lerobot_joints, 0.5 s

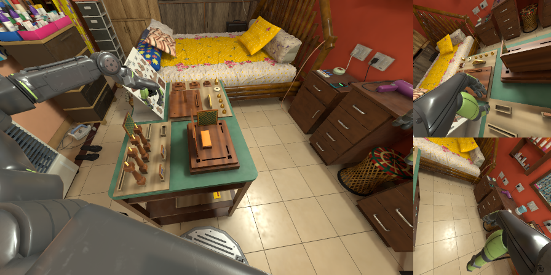R joints 101 73 -66 124 -102 101 -119, 409 -320 1118, 0 0 -100, 96 -26 0, 96, tips 15 -12 123, 21 106 124, 4 106 125, -13 107 122, -28 104 102. L joints 110 74 -113 90 106 -51 -17, 515 398 963, -2 -1 -100, -88 47 1, 22, tips 15 -28 124, 23 -65 125, 6 -65 125, -10 -40 67, -21 -39 60. Torso joints 389. Base. Head 18 50. Camera 95 24 1354, 61 20 -77, 31 -95 0
{"right_j1.pos": 101.3, "right_j2.pos": 72.5, "right_j3.pos": -66.0, "right_j4.pos": 123.5, "right_j5.pos": -101.7, "right_j6.pos": 101.2, "right_j7.pos": -119.1, "right_grip.pos": 100, "right_thumb_x.pos": 14.9, "right_thumb_y.pos": -12.0, "right_thumb_z.pos": 123.1, "right_index_x.pos": 21.1, "right_index_y.pos": 105.7, "right_index_z.pos": 124.2, "right_middle_x.pos": 3.9, "right_middle_y.pos": 106.3, "right_middle_z.pos": 125.3, "right_ring_x.pos": -12.5, "right_ring_y.pos": 106.7, "right_ring_z.pos": 121.6, "right_little_x.pos": -28.2, "right_little_y.pos": 104.4, "right_little_z.pos": 102.2, "left_j1.pos": 110.0, "left_j2.pos": 73.5, "left_j3.pos": -112.9, "left_j4.pos": 89.8, "left_j5.pos": 106.2, "left_j6.pos": -51.2, "left_j7.pos": -16.6, "left_grip.pos": 23, "left_thumb_x.pos": 14.7, "left_thumb_y.pos": -27.9, "left_thumb_z.pos": 124.4, "left_index_x.pos": 23.5, "left_index_y.pos": -65.1, "left_index_z.pos": 125.4, "left_middle_x.pos": 6.1, "left_middle_y.pos": -65.5, "left_middle_z.pos": 125.5, "left_ring_x.pos": -9.9, "left_ring_y.pos": -40.2, "left_ring_z.pos": 66.6, "left_little_x.pos": -21.4, "left_little_y.pos": -38.9, "left_little_z.pos": 60.0, "t1.pos": 389.2, "forward.pos": 0.0, "left.pos": 0.0, "turn_left.pos": 0.0, "pan.pos": 18.0, "tilt.pos": 50.1}

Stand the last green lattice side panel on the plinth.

{"right_j1.pos": 101.3, "right_j2.pos": 72.5, "right_j3.pos": -66.0, "right_j4.pos": 123.5, "right_j5.pos": -101.7, "right_j6.pos": 101.2, "right_j7.pos": -119.1, "right_grip.pos": 100, "right_thumb_x.pos": 14.9, "right_thumb_y.pos": -12.0, "right_thumb_z.pos": 123.1, "right_index_x.pos": 21.1, "right_index_y.pos": 105.6, "right_index_z.pos": 124.3, "right_middle_x.pos": 3.9, "right_middle_y.pos": 106.3, "right_middle_z.pos": 125.3, "right_ring_x.pos": -12.6, "right_ring_y.pos": 106.7, "right_ring_z.pos": 121.6, "right_little_x.pos": -28.2, "right_little_y.pos": 104.3, "right_little_z.pos": 102.2, "left_j1.pos": 101.4, "left_j2.pos": 75.3, "left_j3.pos": -106.1, "left_j4.pos": 67.7, "left_j5.pos": 128.1, "left_j6.pos": -70.0, "left_j7.pos": -65.7, "left_grip.pos": 23, "left_thumb_x.pos": 14.8, "left_thumb_y.pos": -27.2, "left_thumb_z.pos": 124.5, "left_index_x.pos": 23.6, "left_index_y.pos": -64.8, "left_index_z.pos": 125.6, "left_middle_x.pos": 5.3, "left_middle_y.pos": -64.9, "left_middle_z.pos": 124.8, "left_ring_x.pos": -10.8, "left_ring_y.pos": -40.2, "left_ring_z.pos": 66.1, "left_little_x.pos": -21.0, "left_little_y.pos": -39.0, "left_little_z.pos": 60.4, "t1.pos": 389.2, "forward.pos": 0.0, "left.pos": -0.1, "turn_left.pos": 0.0, "pan.pos": 18.0, "tilt.pos": 50.0}
